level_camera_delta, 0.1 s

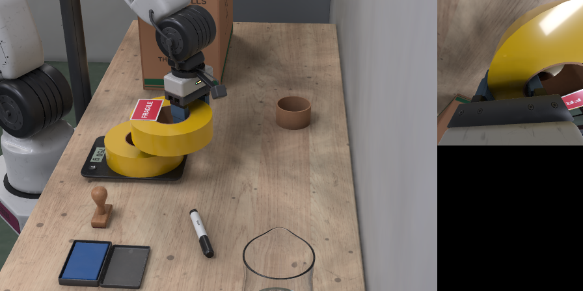R -72 745 1357, 1 100 1, -65 1 -76, 50. Camera 1765, -1 52 86, 100 2 0

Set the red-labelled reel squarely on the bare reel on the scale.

R461500528499500501490
